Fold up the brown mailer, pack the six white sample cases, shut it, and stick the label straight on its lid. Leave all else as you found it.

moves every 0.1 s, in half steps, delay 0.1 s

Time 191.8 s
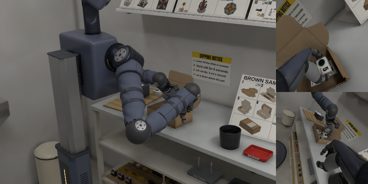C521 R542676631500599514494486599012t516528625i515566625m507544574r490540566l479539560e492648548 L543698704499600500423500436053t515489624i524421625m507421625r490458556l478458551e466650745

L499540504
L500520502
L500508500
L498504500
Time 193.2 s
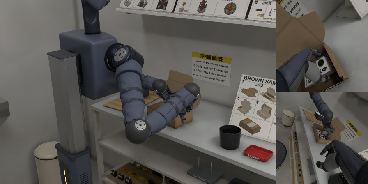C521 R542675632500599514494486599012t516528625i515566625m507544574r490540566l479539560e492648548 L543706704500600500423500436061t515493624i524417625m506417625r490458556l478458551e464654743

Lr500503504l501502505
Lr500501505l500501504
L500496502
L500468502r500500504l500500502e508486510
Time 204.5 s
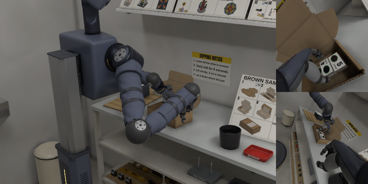C521 R542675632500599514494486599012t516528625i515566625m507544574r490540566l479539560e492648548 L535697713501600500423501436069t514495624i524411626m506411625r490459564l478460557e456653752

L451424550500496502500r500501501e471468553
L436428569500492502500e451470560
L431432582500492502500e436468563
L436432590500494500500e431460560
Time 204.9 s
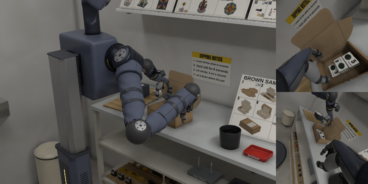C521 R542676632500599514494486599012t516528625i515566625m507544574r490540566l479539560e492648548 L525681724500600500426500433069t514495624i524411625m506411625r490460566l478460559e449647763

L449440597500494500500e425456558
L461448606500494502500
L479466616
L496484622
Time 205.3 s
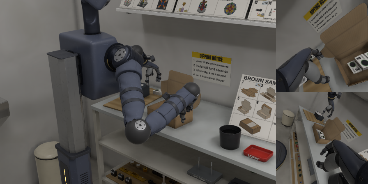C521 R542675632500599514494486599012t516528625i515566625m507544574r490540566l479539560e492648548 L513667745500600500429500430069t514495624i524411625m506411625r490460566l478460559e432637775

L512506622500498500500
L525526619
L533542615e489494504
L538552612500496498500e502500500
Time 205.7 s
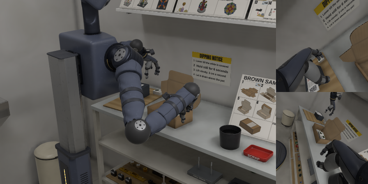C521 R542675632500599514494486599012t516528625i515566625m507544574r490540566l479539560e492648548 L515668772500600500430499429069t514495624i524411625m506411625r490460566l478460559e421632779

L536560607e515508495
L535568603502496499500e525514489
L532572602502494499500e534516487
L528570593502494499500e540516487
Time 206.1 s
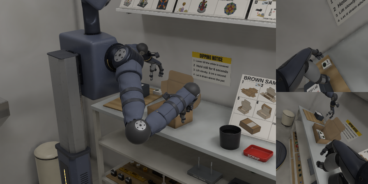C521 R542675632500599514494486599012t516528625i515566625m507544574r490540566l479539560e492648548 L522680796500600499431499427069t514495624i524411625m506411625r490460566l478460559e424633779

L518544556
L507514516502498499500
hold
hold
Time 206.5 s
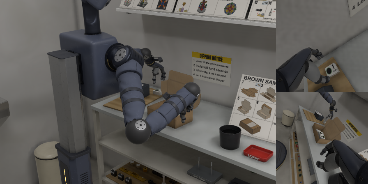C521 R542675632500599514494486599012t516528625i515566625m507544574r490540566l479539560e492648548 L526690809500600500434500425069t514495624i524411625m506411625r490460566l478460559e430635777

hold
hold
L502502500
L502502499
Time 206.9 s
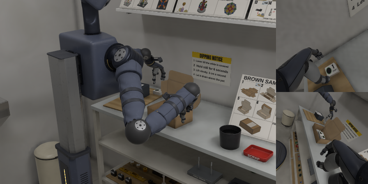C521 R542675632500599514494486599012t516528625i515566625m507544574r490540566l479539560e492648548 L526690809500600501434501425069t514495624i524411625m506411625r490460566l478460559e429635777

hold
hold
hold
L498530501t501496500i500504500m500504500
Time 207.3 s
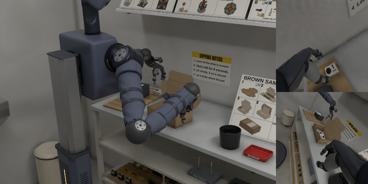C521 R542675632500599514494486599012t516528625i515566625m507544574r490540566l479539560e492648548 L526690809500600501434501425069t514495624i524411625m506411625r490460566l478460559e430636777

L495560503500502500500t501497500i500501500m500502500
L497566503t501491500i500504500m500504500r500500498l501500499
L498558501t500499500i500501500m500501500r500500501l501501501
L498556500t500493500i500505500m500505500r500500499l501500500
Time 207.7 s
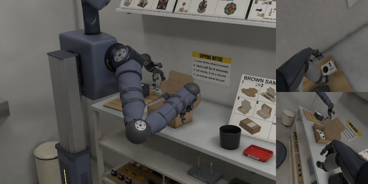C521 R542675632500599514494486599012t516528625i515566625m507544574r490540566l479539560e492648548 L525700809500600500433500426063t515491625i524414626m506414625r490460565l478460559e430639775

L500550500500500500500t500502500i500501500m500501500r500500501l500500501
L500530500
hold
hold
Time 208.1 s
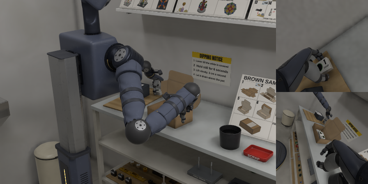C521 R542675632500599514494486599012t516528625i515566625m507544574r490540566l479539560e492648548 L525710809500600500433500426058t515490625i524416626m506417625r490460566l479461559e432643772

hold
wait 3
L498498501
hold
hold
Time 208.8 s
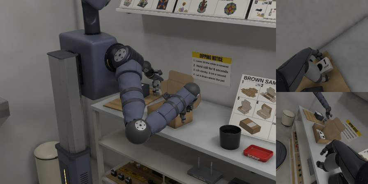C521 R542675632500599514494486599012t516528625i515566625m507544574r490540566l479539560e492648548 L525710810500600500433500426060t515491625i524416625m506416625r490460566l479461560e432643772

hold
Lt500495500i500505500m500505500
hold
Li500505500m500505500
Lt500496500i500505500m500505500
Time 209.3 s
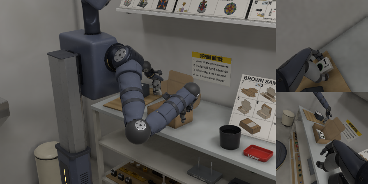C521 R542675632500599514494486599012t516528625i515566625m507544574r490540566l479539560e492648548 L525710810500600500433500426052t515487625i524420626m506420625r490460566l479461560e432643772

Lt500496500i500505500m500505500
Lt500496500i500505500m500505500
Lt499496500i500506500m500505500
Lt499500500i500506500m500505500
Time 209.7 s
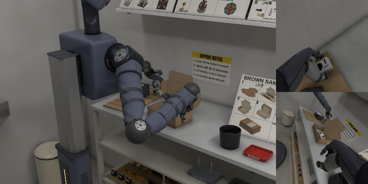C521 R542675632500599514494486599012t516528625i515566625m507544574r490540566l479539560e492648548 L525710810500600500433500426043t516483625i524425626m506425625r490460566l479461560e432643772

L500478500t500497499i500501499m500501499
L500440500t501489498i499503499m500503499r500500498l500500498e490472518
L501414496t502481497i499505499m500505498r500500497
L496410491t502482497i499508499m500507498l501500497
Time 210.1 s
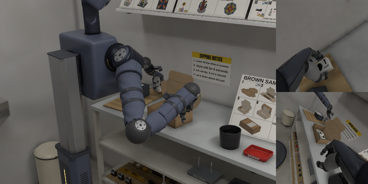C521 R542675632500599514494486599012t516528625i515566625m507544574r490540566l479539560e492648548 L525701810500600501433501426040t515482624i524427625m506427625r490460565l479461559e431641774

L492416465500504500500t501482497i499510498m500509497r500500497
L484426426498506500500m500510497r500500497l501499498
L467442396498506501500r500500497l500500498
L449458383500506502500m500509498r500500497l500500498e455492510
